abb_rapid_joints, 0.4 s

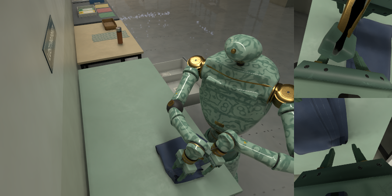R joints 75 -4 -68 62 83 -128 -48, 584 -12 891, 25 -25 -94, 52 85 -8, 54. L joints 67 35 -75 118 72 -89 75, 475 57 891, 39 -32 -87, -52 -85 8, 64. Torso joints 300. Base. Camera 1058 247 1791, -57 -53 -63, -66 75 -3
T_ROB_R: MoveAbsJ [74.7,-3.9,-67.8,61.9,82.5,-127.7,-48.4], vmax, fine, tool0;
T_ROB_R: g_MoveTo 54.5;
T_ROB_L: MoveAbsJ [67.3,35.3,-75.4,118.5,72.4,-88.6,75.0], vmax, fine, tool0;
T_ROB_L: g_MoveTo 64.4;
Set_torso [300.1];
Set_base [0.0,0.0,0.0];

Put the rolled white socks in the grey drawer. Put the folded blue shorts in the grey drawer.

T_ROB_R: MoveAbsJ [73.1,-5.0,-69.2,58.7,77.9,-121.9,-51.8], vmax, fine, tool0;
T_ROB_L: MoveAbsJ [64.3,35.7,-76.1,116.6,68.0,-85.2,71.7], vmax, fine, tool0;
T_ROB_L: g_MoveTo 67.4;
Set_base [0.3,-0.1,0.0];
